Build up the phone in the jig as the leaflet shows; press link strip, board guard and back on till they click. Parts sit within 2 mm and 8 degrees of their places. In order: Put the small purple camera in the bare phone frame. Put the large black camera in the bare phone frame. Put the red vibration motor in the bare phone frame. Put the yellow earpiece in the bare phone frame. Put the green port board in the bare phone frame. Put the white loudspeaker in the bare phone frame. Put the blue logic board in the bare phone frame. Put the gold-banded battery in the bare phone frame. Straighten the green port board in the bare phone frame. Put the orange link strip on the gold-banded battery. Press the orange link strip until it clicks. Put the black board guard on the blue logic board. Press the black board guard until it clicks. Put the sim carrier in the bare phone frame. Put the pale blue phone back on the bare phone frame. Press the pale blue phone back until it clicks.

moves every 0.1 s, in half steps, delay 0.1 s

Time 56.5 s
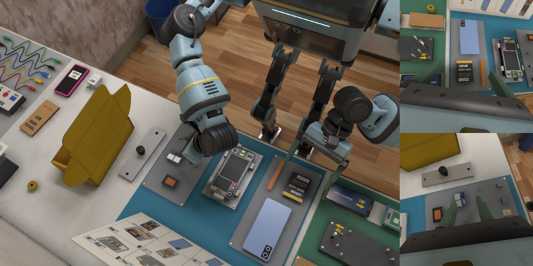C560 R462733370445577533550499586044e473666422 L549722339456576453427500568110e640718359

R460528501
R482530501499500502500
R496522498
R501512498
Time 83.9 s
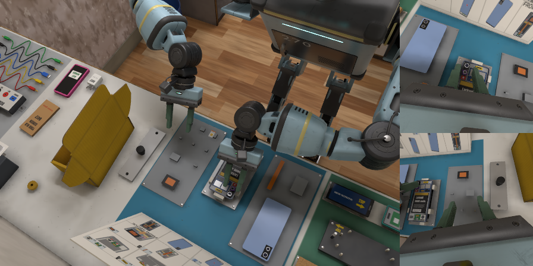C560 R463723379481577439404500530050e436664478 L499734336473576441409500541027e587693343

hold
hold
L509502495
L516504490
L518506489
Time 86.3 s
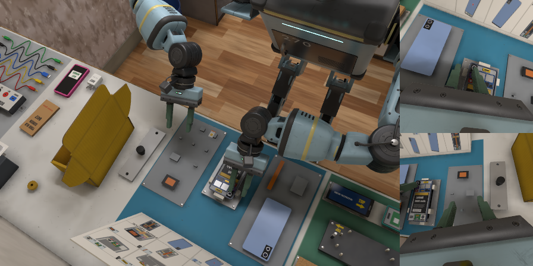C560 R463723379481577439404500530050e436664478 L503737333473576441409500541027e591694341

hold
L498502499
hold
hold
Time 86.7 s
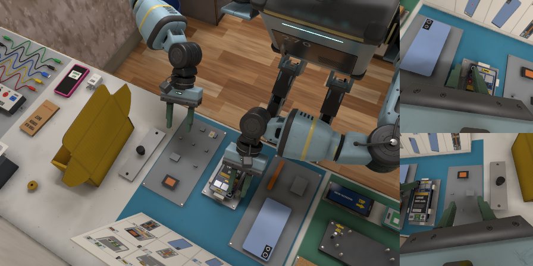C560 R463723379481577439404500530050e436664478 L502737333473576441409500541027e591694341

L500498500
L500492500500498500497
L495488506498494495496e479484508
L489490510496488489500
L485494513496484489497
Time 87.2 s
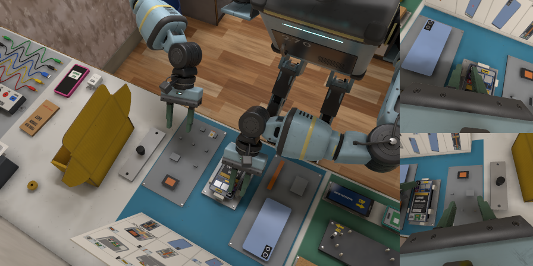C560 R463723379481577439404500530050e436664478 L502736333476576440408501539023e589693342

L487498514496484489500
L493500510497488492497
L498504505498494495500
L500504500
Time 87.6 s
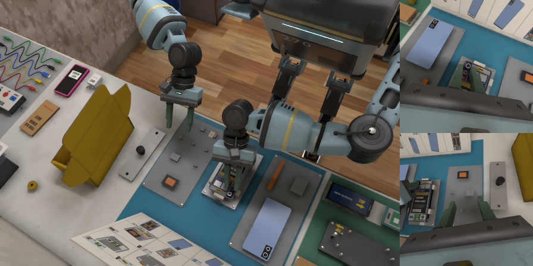C560 R463723379481577439404500530050e436664478 L499735336488576436405509529017e579691347

hold
hold
hold
L500504500500496500500
L501508498500494500500
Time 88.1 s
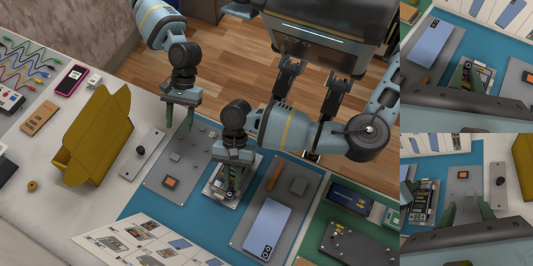C560 R463723379481577439404500530050e436664478 L500735336489576436405510528017e579691348

L501508498
L501506498
L500504500
L500504500
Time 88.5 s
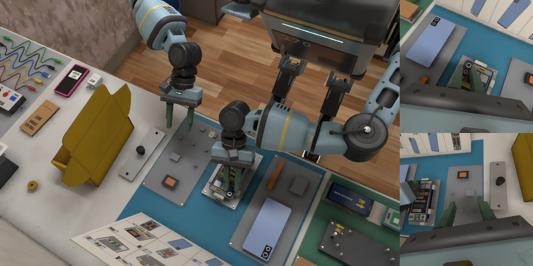C560 R463723379481577439404500530050e436664478 L500737336491576435404510525017e578692348

hold
hold
hold
hold
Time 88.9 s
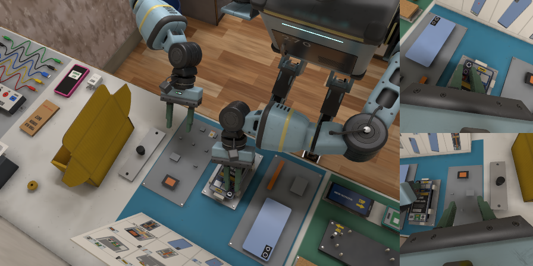C560 R463723379481577439404500530050e436664478 L500737336491576435404510525017e578692348

hold
L500500500500500500497
L500500500502500501496
hold
L500500500500500500497
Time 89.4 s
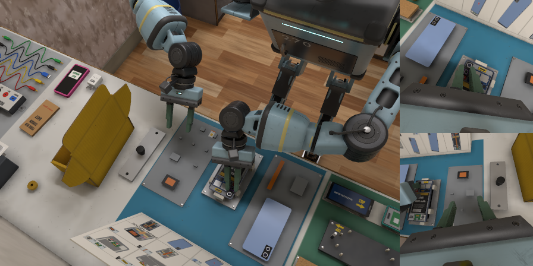C560 R463723379481577439404500530050e436664478 L500737336491576436404510525013e578692348

hold
L500502500500500500497
hold
L497504501500500500497
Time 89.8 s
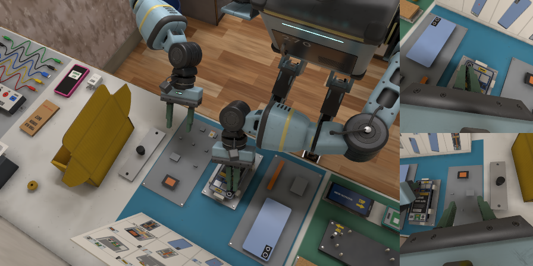C560 R463723379481577439404500530050e436664478 L500737336491576435404510525005e578692348

hold
hold
hold
L500498500
L500496500499502502500
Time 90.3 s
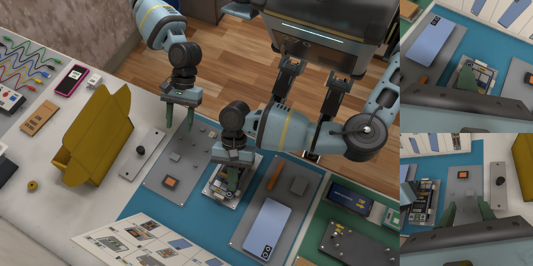C560 R463723379481577439404500530050e436664478 L500737336491576435404510525000e578692348

L501492498500510504500
L501492498498518508500
L498494499497524512500
L497498501498528514500
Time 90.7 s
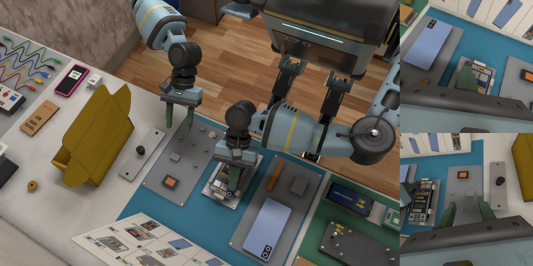C560 R463723379481577439404500530050e436664478 L500736336482574436406506534000e581692346

L499500502499526513500
L501500503498518508500
L499500502498510504500
hold
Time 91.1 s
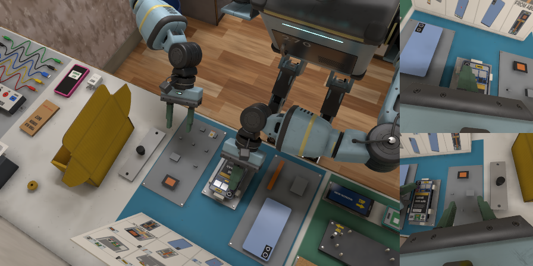C560 R463723379481577439404500530050e436664478 L500735336466571439413500549000e590693341

hold
hold
L500500500500500500530
hold
hold
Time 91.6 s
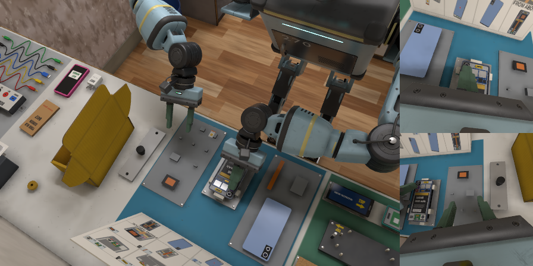C560 R463723379481577439404500530050e436664478 L499736336465571439413500550000e590693341

hold
hold
hold
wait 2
L514490502503500499500
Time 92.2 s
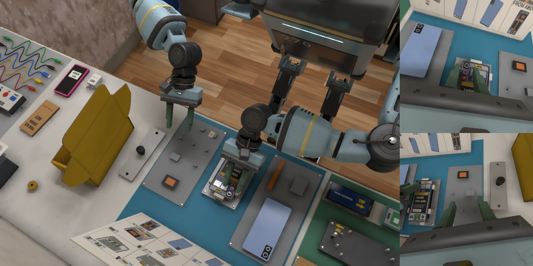C560 R463723379481577439404500530050e436664478 L499736336465571439413500550030e590693341

L528482506
L544484509506500496500
L556490512509500495500
L550496510506500496500
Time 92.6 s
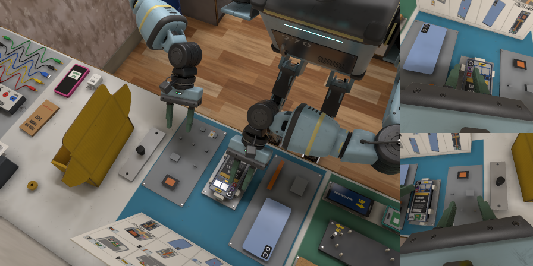C560 R463723379481577439404500530050e436664478 L505733338466573441413500550030e595691339

L534500507503500497500
L516500503
hold
hold
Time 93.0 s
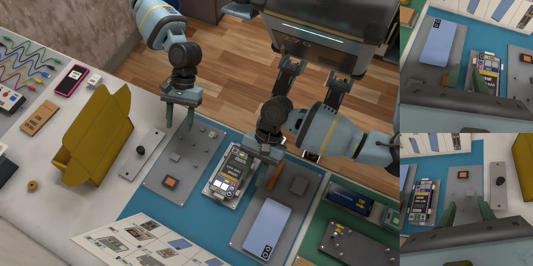C560 R463723379481577439404500530050e436664478 L513732339467576443413500550030e601691337

L515500507501500498500
L534500513e524494491
L553500520503500499500e536494488
L563500526
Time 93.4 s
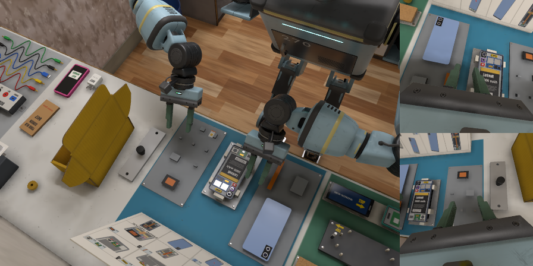C560 R463723379481577439404500530050e436664478 L517732341468576444413500550030e603691336

L563512526503500499500
L554526522
L534532513501500498500
L514530504501500498500
